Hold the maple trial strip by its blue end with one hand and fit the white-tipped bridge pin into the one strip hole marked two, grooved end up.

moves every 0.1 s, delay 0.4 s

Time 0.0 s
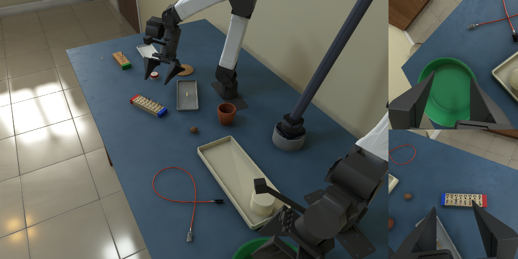C544 R464657475474579444408497539075 L531659327447583486539539583075

hold
R501500500501498500500 L498500503499502500500
R503501501503494501500 L496500509497506499500
R505502502507487501500 L492500519494511499500
R508502504511479502495 L487499531490518498500
R510502506515471504500 L482498542486524498500
R515503507517464505496 L478497552483528499500
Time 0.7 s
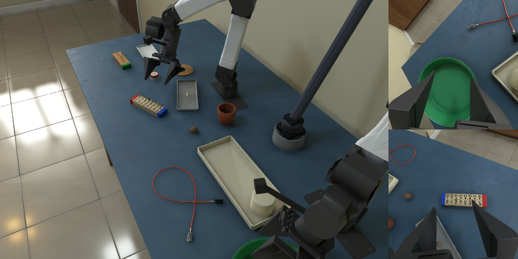C544 R464657475474579444408497539075 L531659327447583486539539583075

R521505507518458505500 L475498557480531500500
R524507508519455504495 L471498560478531501500
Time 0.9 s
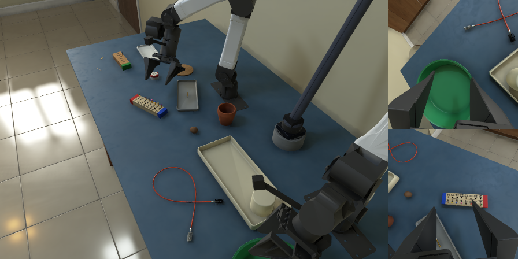C544 R464657475476580444406496534075 L530659331447584488544540580075

R527508509518452504500 L468497559478531502500
R527509511518451504496 L464496558477531503500
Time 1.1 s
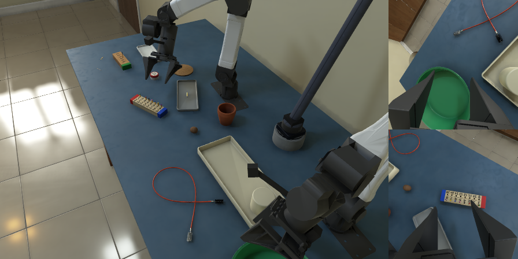C544 R464657476480582447403492523066 L527660338447584492556542572075

R527509512517451504500 L461492559477530506500
R526508514516451503495 L458490561478531507500
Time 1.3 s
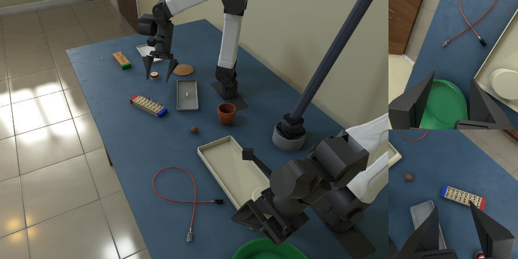C544 R466657476487586450401488506061 L525660349446584495568547557075

R524507515515451502500 L458490564479531508500
R523507516514451502496 L458491565479532508500
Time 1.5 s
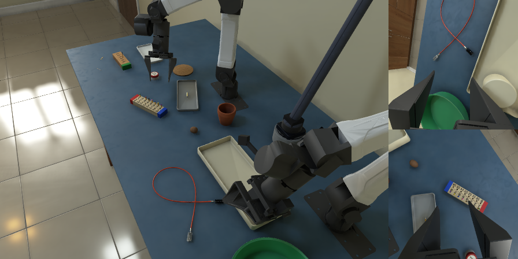C544 R468658477494589455402486484057 L521662360447585498578549539075

R522508516514450501500 L461492564480531508500
R521508516513450500496 L464495560481530508500
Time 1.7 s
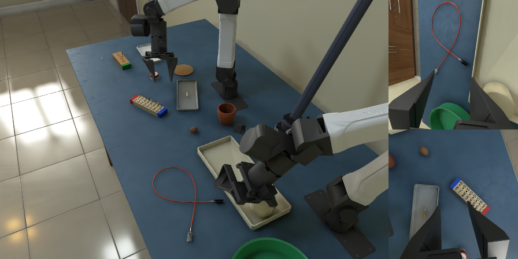C544 R471659477499592460407485468057 L518662367447585499582551525075

R519509517512450499500 L470497552484526507500
R517509518512451499495 L475499542486522507500
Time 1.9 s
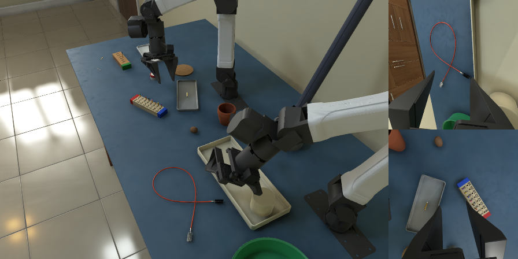C544 R474660479507595468419487443048 L512661380445584500584555502075

R516509518511451498500 L481499532488517506500
R514509517511451498496 L485499523491513505500
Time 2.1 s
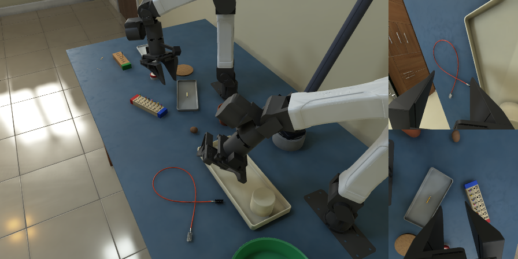C544 R477661479511596474429489430048 L508661388444583502582556489075

R514510517511451496500 L488498515493509504500
R515512517511451495495
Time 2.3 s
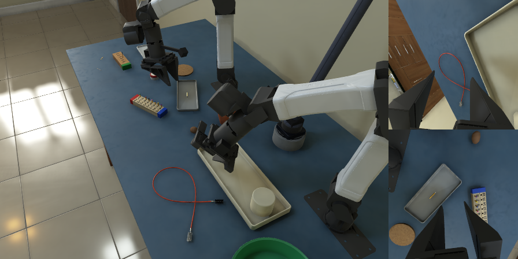C544 R480662481517597484452494413039 L503661399442581504577556470075

R515513517510451495500 L492497505
R512512516510451495496
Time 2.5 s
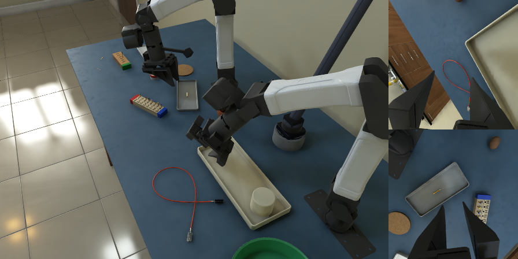C544 R482663482518598493472498404035 L501661403441581505573556461075

R508512515510452495500
R505510514510452496495
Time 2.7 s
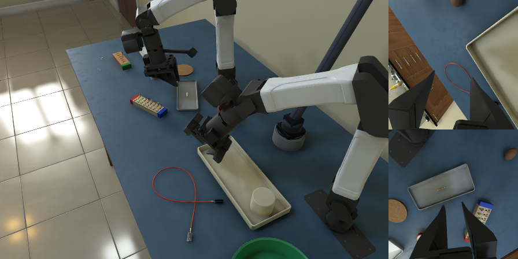C544 R484664483519598501494503400030 L500661405441580505571555457075

R503510513509452496500
R502510513509453495496
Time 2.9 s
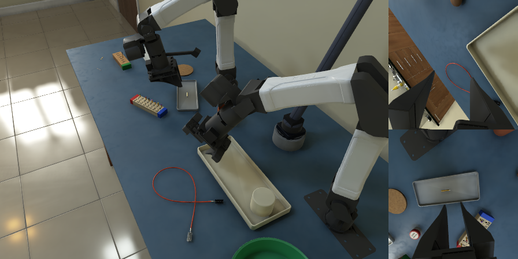C544 R487666485522597510516507402026 L500661405440580505571555455075

R500510512509453494500
R498510511510453493500
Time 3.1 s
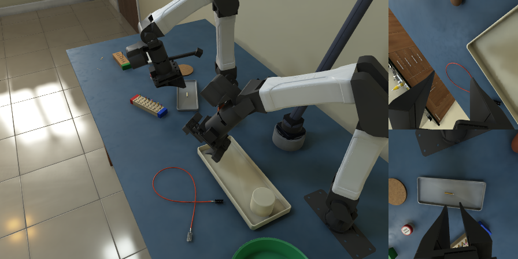C544 R489668486522596519538509408021 L499661405440580505570555455075

R497512510511453492500
R496513509512453490500
